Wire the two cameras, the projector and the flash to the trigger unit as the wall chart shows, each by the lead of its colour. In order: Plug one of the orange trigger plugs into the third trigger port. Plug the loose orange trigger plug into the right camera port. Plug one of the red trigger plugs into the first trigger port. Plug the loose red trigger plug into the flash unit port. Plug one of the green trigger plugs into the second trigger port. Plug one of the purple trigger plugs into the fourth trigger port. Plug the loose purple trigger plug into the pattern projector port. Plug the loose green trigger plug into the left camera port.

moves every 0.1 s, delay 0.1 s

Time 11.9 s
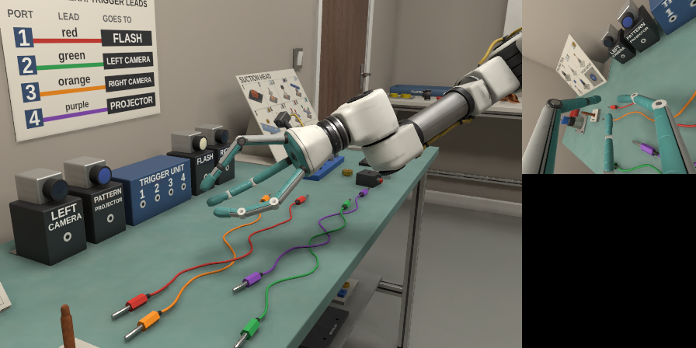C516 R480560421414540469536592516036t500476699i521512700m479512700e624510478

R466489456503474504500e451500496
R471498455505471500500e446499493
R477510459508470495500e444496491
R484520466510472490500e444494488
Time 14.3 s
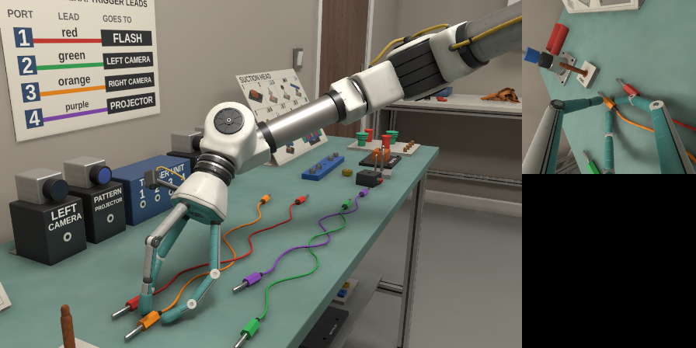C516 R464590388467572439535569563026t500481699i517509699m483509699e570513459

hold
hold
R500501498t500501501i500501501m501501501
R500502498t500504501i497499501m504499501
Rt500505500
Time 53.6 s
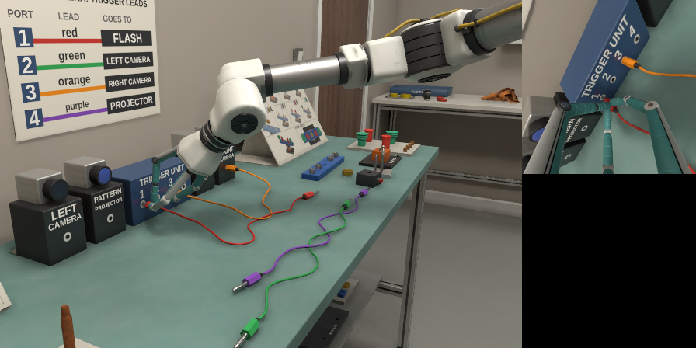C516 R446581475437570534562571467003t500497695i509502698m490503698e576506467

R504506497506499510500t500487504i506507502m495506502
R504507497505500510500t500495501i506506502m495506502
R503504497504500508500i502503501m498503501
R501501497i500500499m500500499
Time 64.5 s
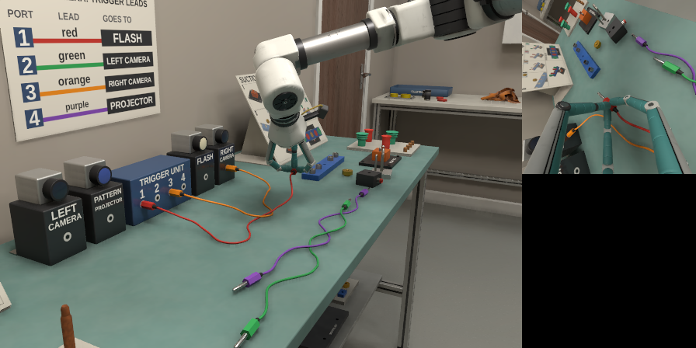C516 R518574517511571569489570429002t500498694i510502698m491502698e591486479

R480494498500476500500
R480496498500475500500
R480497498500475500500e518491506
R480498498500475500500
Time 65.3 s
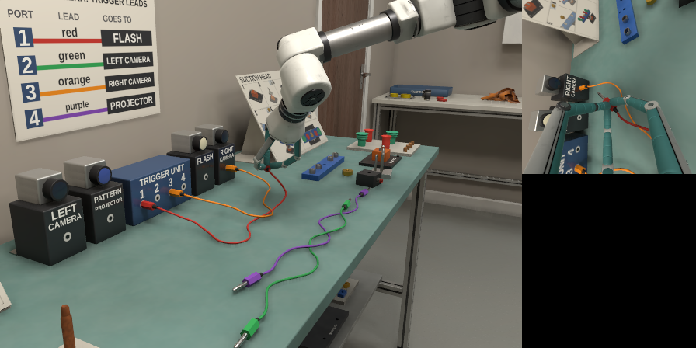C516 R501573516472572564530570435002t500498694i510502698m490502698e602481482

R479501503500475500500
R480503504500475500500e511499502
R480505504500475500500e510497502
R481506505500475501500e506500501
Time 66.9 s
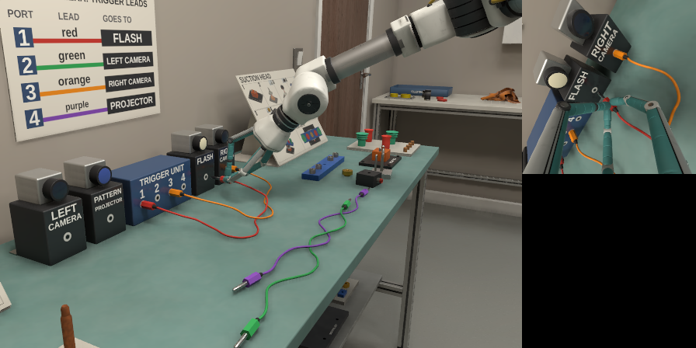C516 R480582522438571533563570467002t500498694i510502698m490502698e601485482

hold
hold
R501498497
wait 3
R500498497
R498498498
R496498499500499499500
R494499500500498499500e493505498
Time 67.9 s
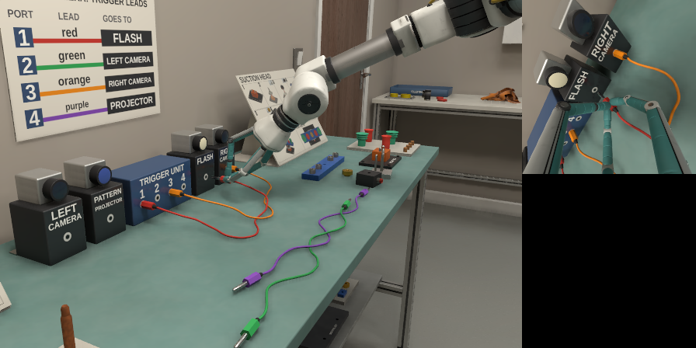C516 R480581522438571533563570467002t500498694i510502698m490502698e601485482

R494499501e493505498
R494498501e494505498
R494498501e494507498
R494498500e495508498
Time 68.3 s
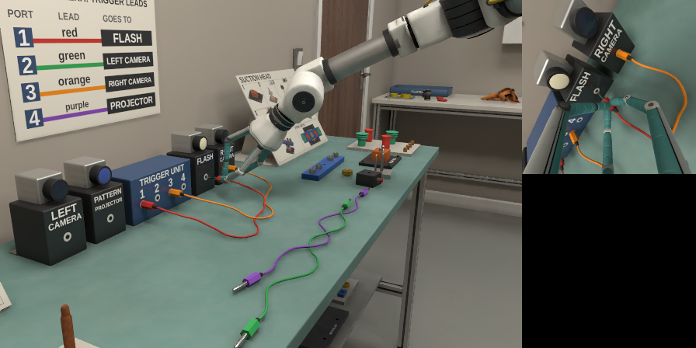C516 R478582523438572532564569468002t500498694i510502698m490502698e598485481

R494498500e495508498
R495498500e496507498
R495499501e495508498
R494498501e494508498
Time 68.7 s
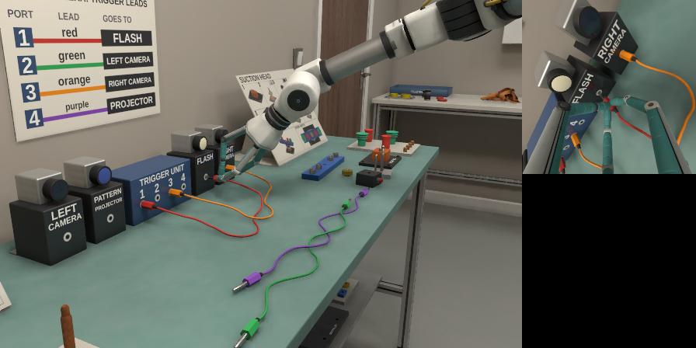C516 R476581523438572532564569468002t500498694i510502698m490502698e597487481

R494498501e494508498
R494497501e495508498
R494497501e497507497
R493497501e496507497
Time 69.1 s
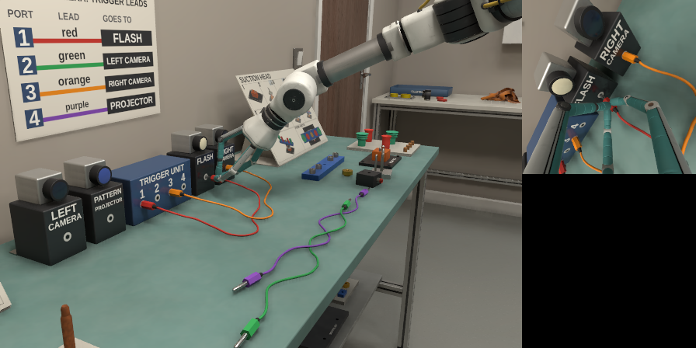C516 R474582524439572532565569468002t500498693i510503698m490502698e595488480

R493497501i472487486e497506497
Ri473487487e497506498
hold
hold
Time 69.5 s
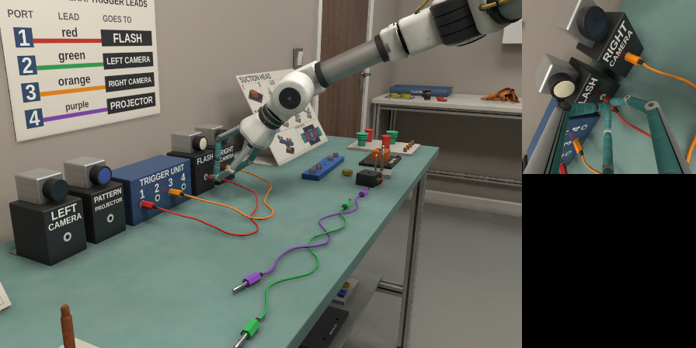C516 R472581525439572532565569467001t500499693i510503698m490502698e594489479

hold
R500498498t500508497i474488487m526488487
R501498497t500502500i482492492m518493492
R502501497503501505500t500491504i496500498m504501498
R504504496505501509500t500485506i504505501m496506501
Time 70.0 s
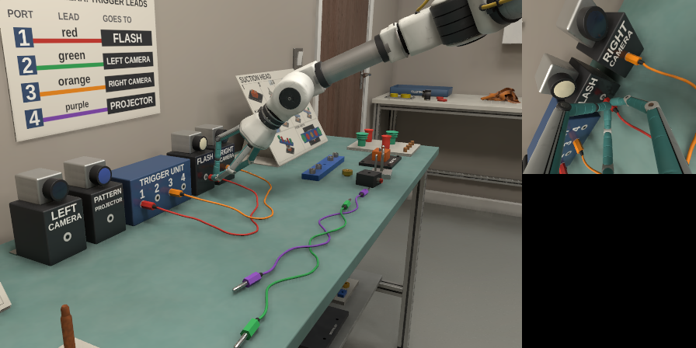C516 R473581525438572532564570468002t500498694i510503698m490502698e594488480

R505507495506501512500t500484506i506507502m494507502
R505508494506501512500t500492502i506507502m494507502
R504506495504501509500t500498500m497505501
Ri501500500m500501500
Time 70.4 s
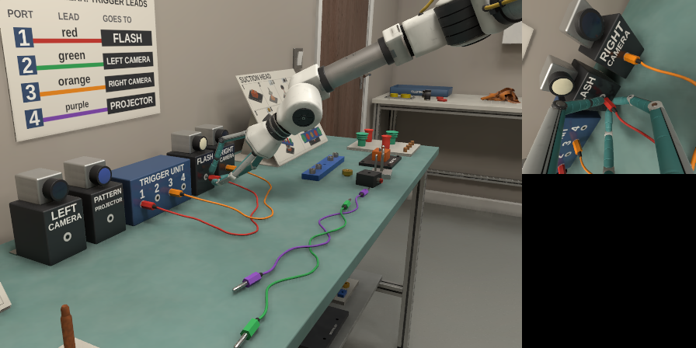C516 R473583525430561537554579471024t500482700i516510700m484510700e599492480

Rt500501500i499499500m501499500
Rm501498500
Ri499499500
hold
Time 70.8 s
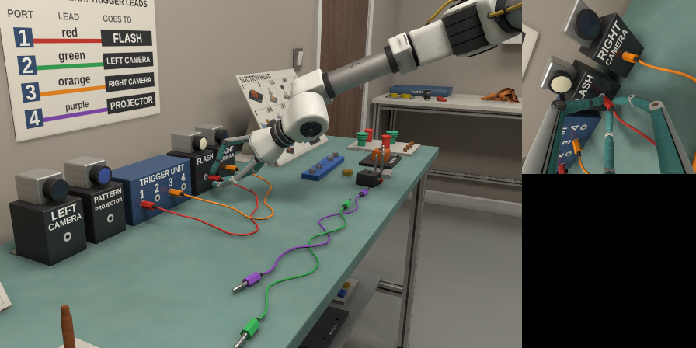C516 R473583525429559538552581472022t500483700i515509699m485509700e600494480

R500498498t500505500i496497500m505497500
hold
Rt500505500i496498500m505497500
Rt500499500i495498500m501499500
R499499499t500506498i493496497m508495497
R497499500t500518493i480488490m522487489
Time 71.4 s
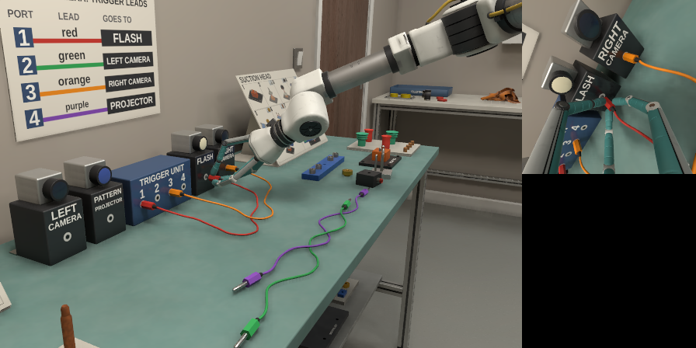C516 R473583525429559538552581472014t500486700i511506700m488507700e600494480

R494499501t500527488i469482483m534481482
R492499502t500526489i468481483m534480482e484492497
R491499503t500526489i465478480m537477479e481492497
R490499503t500524490m537476478
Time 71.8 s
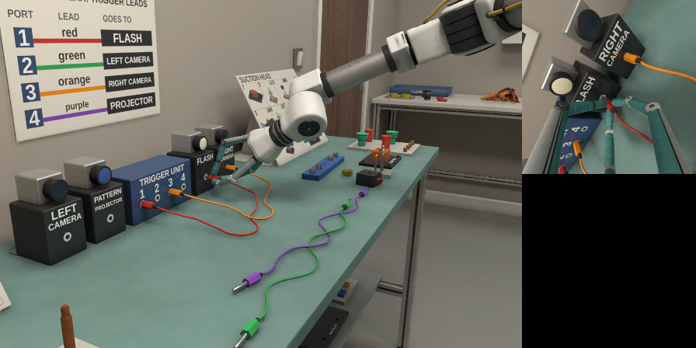C516 R472583526429559538552581472009t500491697i509507699m490507699e598493480

R488500504i465476479
R487500505m536476479
R488500504t500524490i465478480m536477479
hold
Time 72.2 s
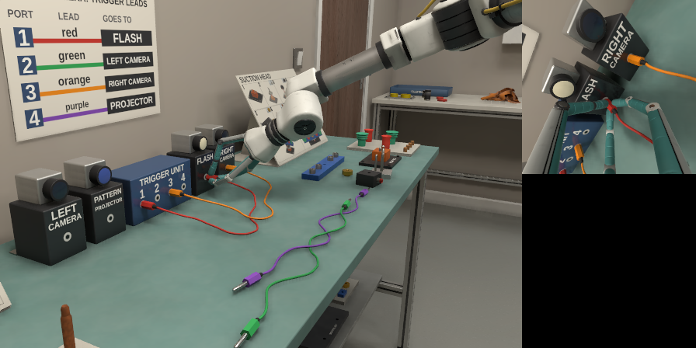C516 R469583527428559538552581472009t500492696i509508699m490508699e592490479

hold
hold
hold
R498501498
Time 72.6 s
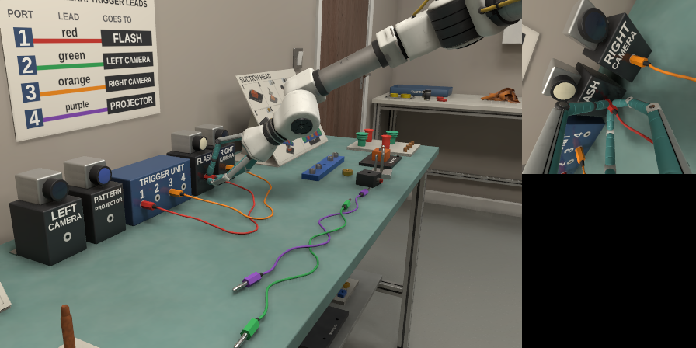C516 R469583527429559538552581472009t500494695i509509699m490509699e592490478

R501501497
R503501496
R505501495
R505500495
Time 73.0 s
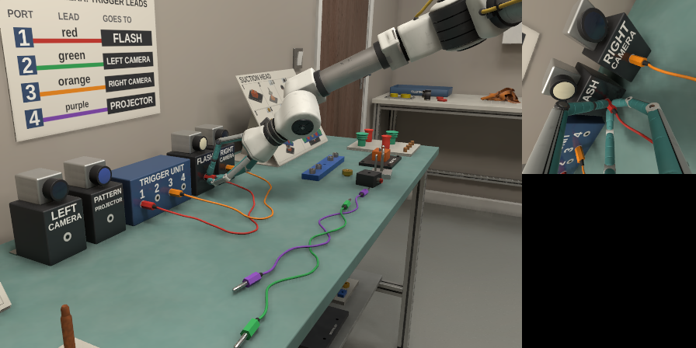C516 R469583527428558538551581472009t500492696i509508699m490508699e593491479

hold
Ri465480481m536479480
hold
hold
R502500497t500513495i482489492m519489492
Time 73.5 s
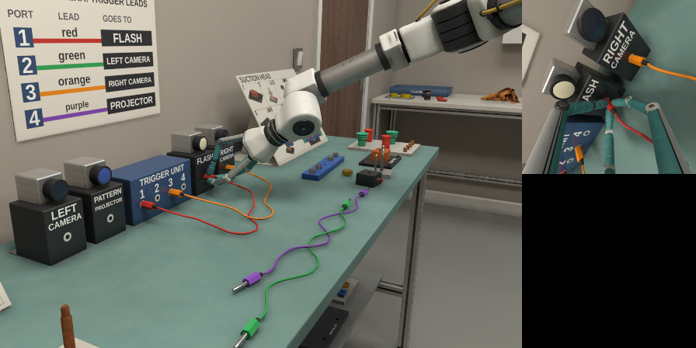C516 R470583527428558538551581472009t500492697i509507699m490507699e595492479

Rt500499500i500500501m500500501
R501500497i501500500m499500500
R502499497t500499500i501501500m499501500
R509496493t500499500i501501499m499501499
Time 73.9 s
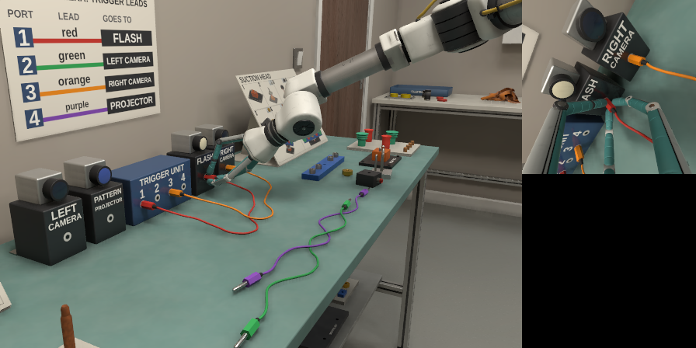C516 R470583527429559538552581472014t500489697i511508700m488508700e595492479

R518492487500501499500t500498499i502501499m498501499
R529485480500505499500t500489501i508504500m491505499
R535476476499511499500t500489502i508504500e544504508
R535474476499518498500i506503500m494503500
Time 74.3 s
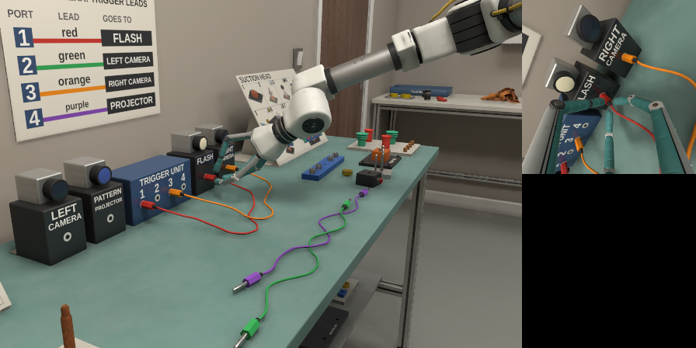C516 R477581523430560540552580470027t500481698i517510699m482511699e603493481

R531475477499522498500t500497501i503501500
R529481477499524498500
R529486478499525498500
R531491478499526498500
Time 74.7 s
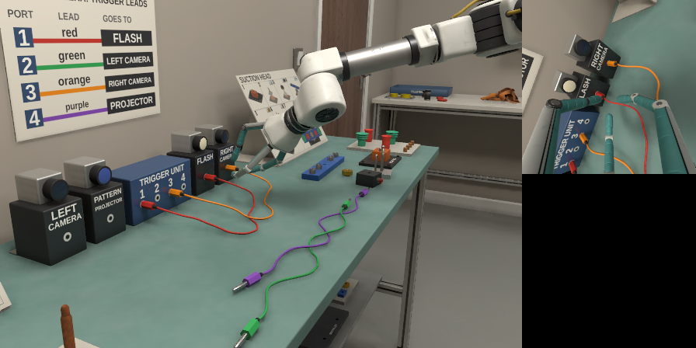C516 R488574516443562555544579457036t500476699i521512699m479513699e612494482

R531494477498526498500
R531497477498525498500e489506497
R531500476498525498500e486505497
R530500477498525498500
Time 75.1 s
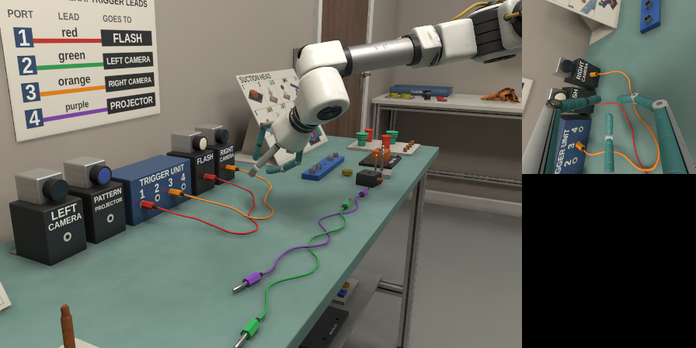C516 R502572510465564568529577443036t500476699i521512699m479513699e610497481

R530501477498525498500
R530502478497525499500
R531502478497526499500e484504496
R531503478497526499500e479495497
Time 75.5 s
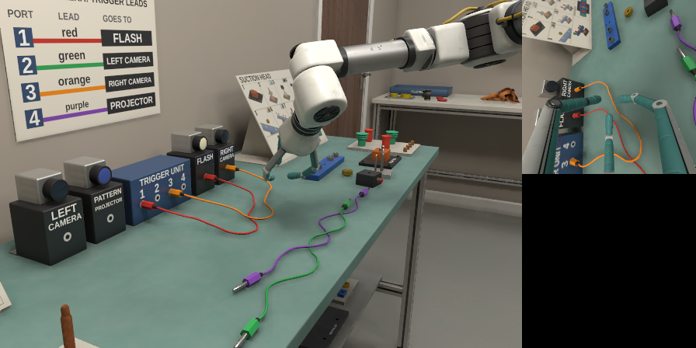C516 R514573503486567573512574434036t500476699i521512699m479513699e605500480

R530502479498525499500e477487498
R530502479498525499500e478484499
R531501480497525499500e480483499
R530501480497525500500e482483499
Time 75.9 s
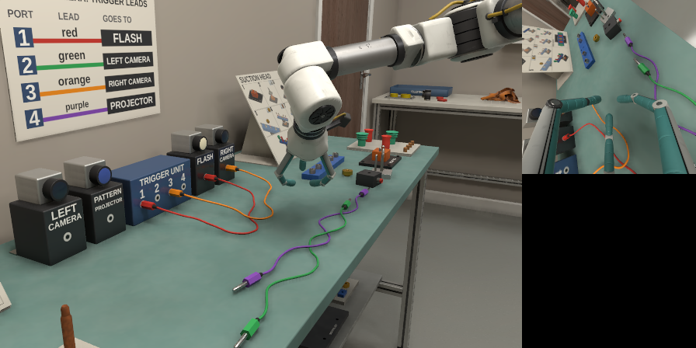C516 R526575496507569572492572432036t500476699i521512699m479513699e597495479

R529501482497524500500e485483499
R527501483498521500500e488485499
R526501484498517500500e494488500
R522501486498513500500e497488501
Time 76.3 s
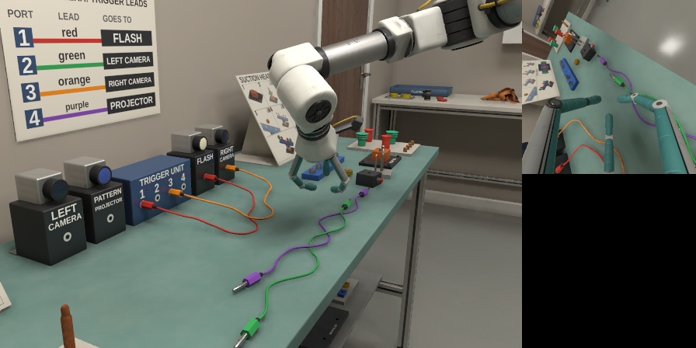C516 R536575491523571567476571433036t500476699i521512699m479513699e593491479

R518501488499510500500e497488501
R511500492e498490501
hold
hold
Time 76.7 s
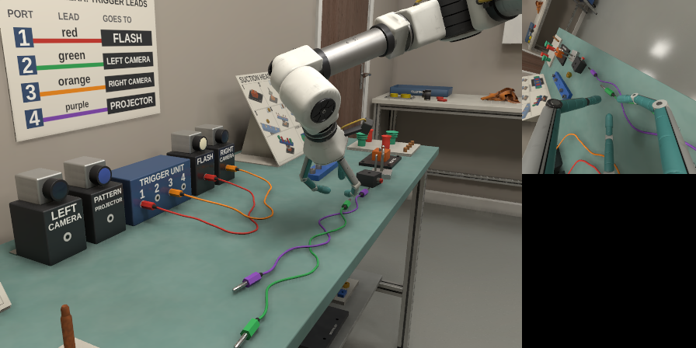C516 R542576487530571563469570436036t500476699i521512699m479513699e592486479

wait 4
R500498500
hold
hold
hold
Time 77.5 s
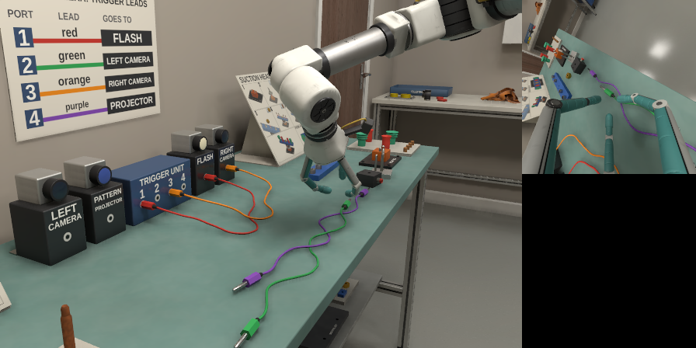C516 R542576488530571563469570435036t500476699i521512699m479513699e592486479

R502503504500499500500t500501500i498499500m502499500
R505508509t500504500i496498500m504498500
R509515517499497500500
R512520522499496500500t500506499i492495498m508495498
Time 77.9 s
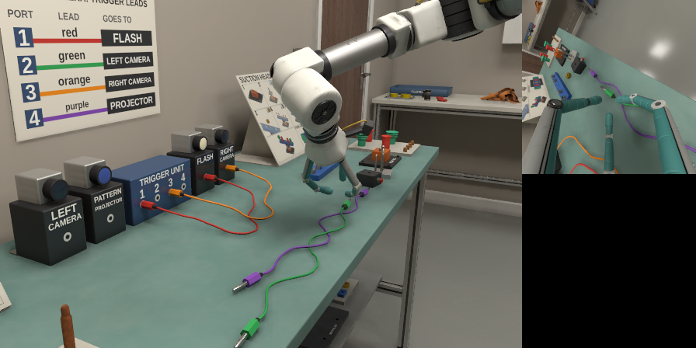C516 R543578490529571563470570435030t500479699i518511699m482511699e593487479

R513522523t500500501i500499500m501499500
R512522521t500507498i491495497m509495497
R509519517500499501500t500498500i503502501m497502501
R506515513t500498501
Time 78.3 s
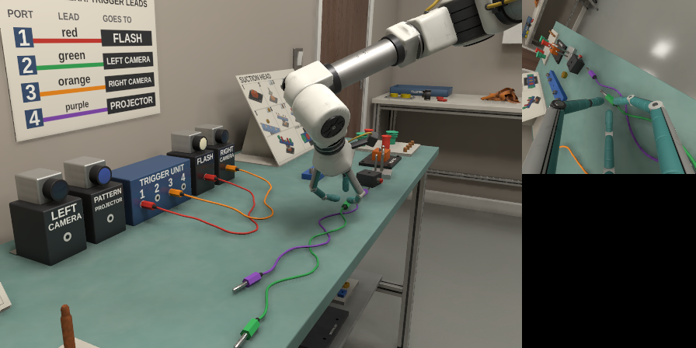C516 R547585498528572564472569434015t500485698i511507697m489507697e598489481

R501509508
R498504504500499500500i502501501m498501501
R498502500
R500503498
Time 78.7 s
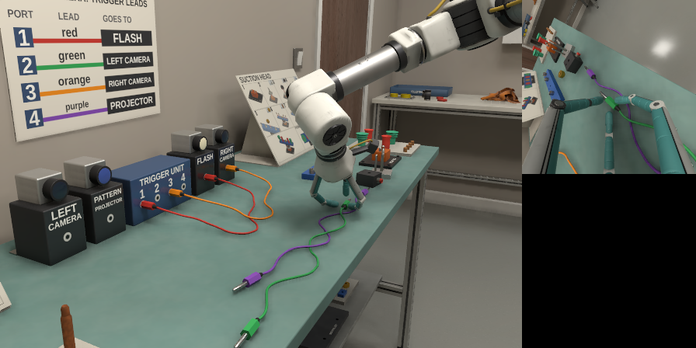C516 R547589501527572564472569433027t500480700i517510700m483510700e600491481

R501504498
R501503498
hold
hold
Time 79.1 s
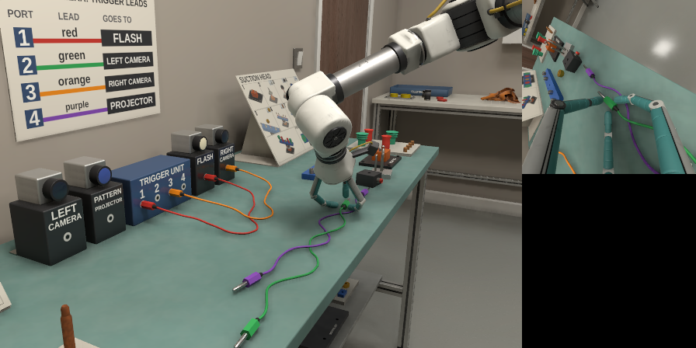C516 R547590501526572564472569433025t500480700i517507699m483508699e600491481

Ri501503501m500503501
Ri501504501m500504501
hold
Ri501505501m500505501
Rt500506500i496500501m505500501
R502502499
Rt500506500i495499500m505499500
R502501498t500503499i496500499m504500499
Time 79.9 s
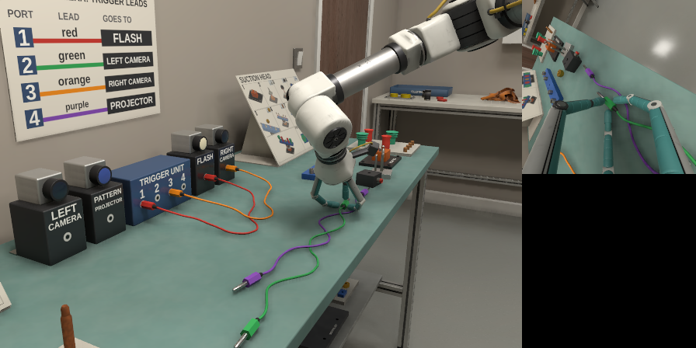C516 R547590501526572564472569433017t500485700i514506699m486506700e600491481

Rt500509497i488496496m512496496
Rt500516493i479490491m522490491
Rt500519492i474487488m527487488
Ri476490489m527488487
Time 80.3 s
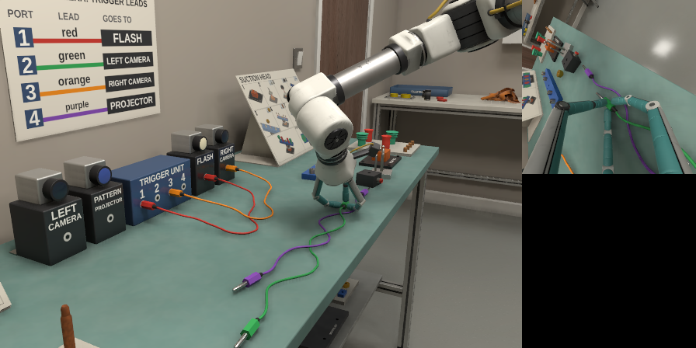C516 R548590501526572564472569433005t500493697i509501697m490501698e600491481

Rt500512496i478493491m524493490
Rt500514495i477491490m524491489
R501499498t500515494i476490489m525490488
R501492498500499500500
R500481498500496500500
R494467496500491500500e510476506
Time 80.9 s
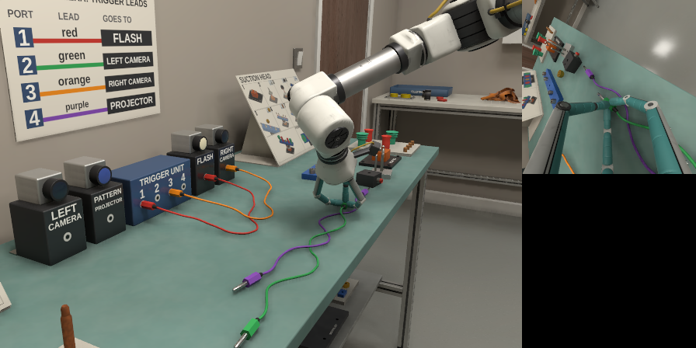C516 R548589500526572564473569433003t500496695i509502698m490502698e600491481

R488457493500485500500
R476459489500481500500t500511496i477490489m524490489
R467467486500478500500
R459480484501477500500
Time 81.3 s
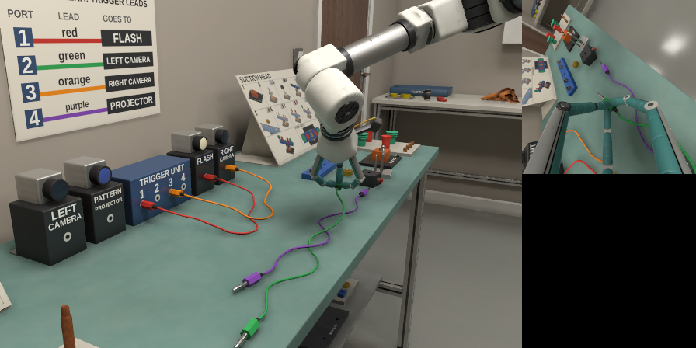C516 R542577499514572568485569429003t500496695i509502698m490502698e603483483

R454488483501476500500t500510496i478491490m523491490
R452494482501476500500e483494496
R452496482500476500500t500509497i479491491m522491490e484493496
R452497483500476500500e485493496
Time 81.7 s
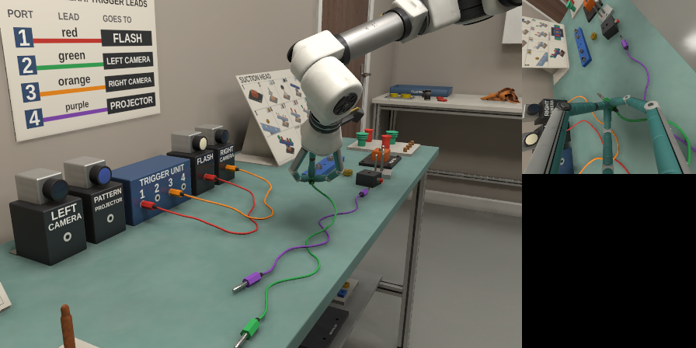C516 R523573493493572569507570429003t500497695i509502698m490502698e597478481

R452498483500476500500
R452498483500476500500t500508497i480492491m520492491
R452498484500476501500t500507498i482493492m519492492
R452497484500476501500t500506498m518493492
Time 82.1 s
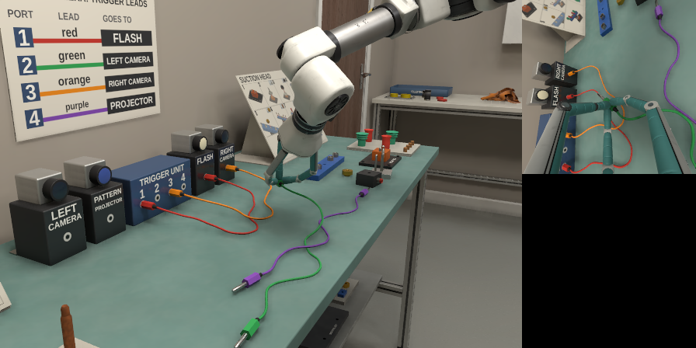C516 R505573487474572564527569433003t500497695i510502698m490502698e591477480

R452497484500475501500i483493492e491494497
R451497484501475501500t500505498i484494493m517494493
R451498485500475501500t500504499i485495494m516494494
R451500486500476500500
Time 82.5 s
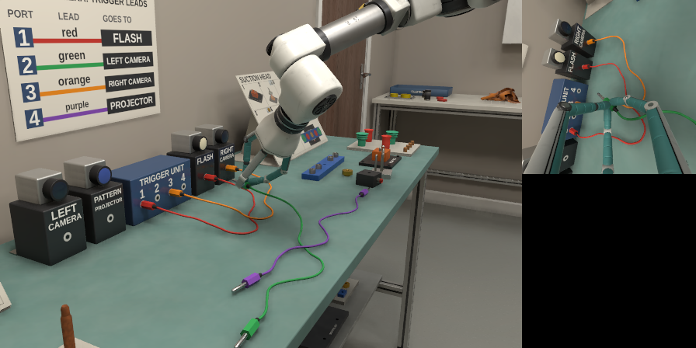C516 R487572481457572555545570444003t500497695i510502698m490502698e587476478

R451502490500476500500t500503499m515495494
R452508494500477501500i487495494m514495494e488502495
R454512500500478501500t500502499i488496495m513496495
R459516505500482501500
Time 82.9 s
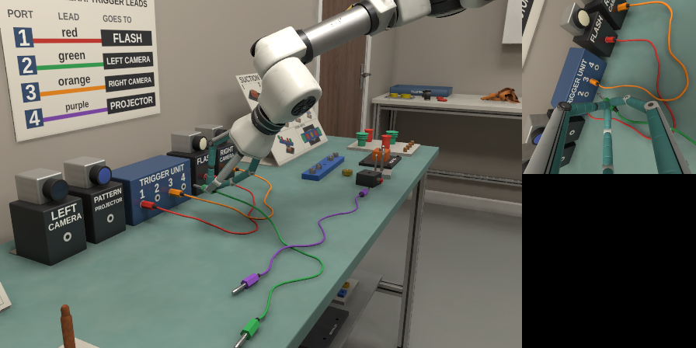C516 R470575478444572541558570458003t500497695i510502698m490502698e582476476

R465518508500486501500
R474516508500491501500t500504499i486495494m515495494
R483513507500495501500t500505498i485494493m516494493
R490506504
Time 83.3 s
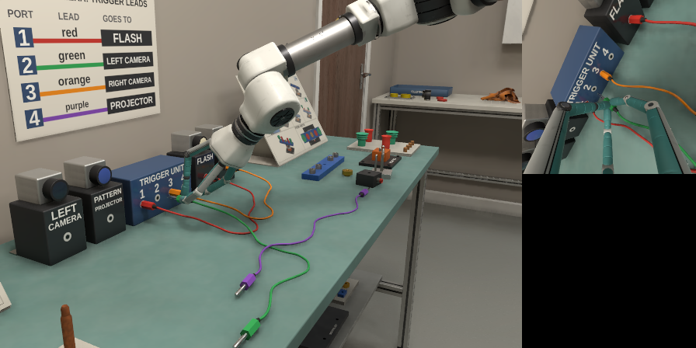C516 R460580480439572534563570465003t500497695i510502698m490502698e578479474

Ri485494494
Ri484494494m517494493
Rt500506498i482493493m519493492
hold
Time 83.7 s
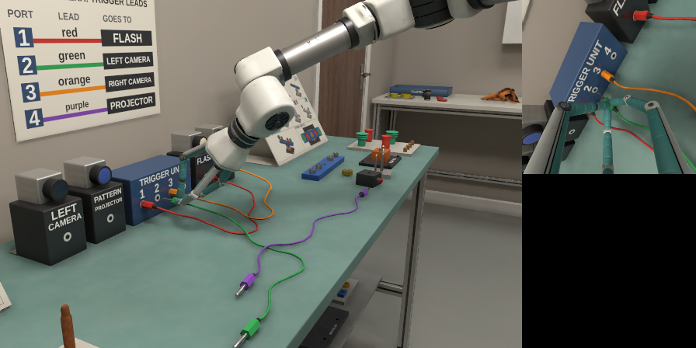C516 R458581481438571533563570466003t500497695i510502698m490502698e577481473

Ri482493492
R499499499m518493492
R497499499i483494493
R495499500500501499500t500505499m517493493
R494499501
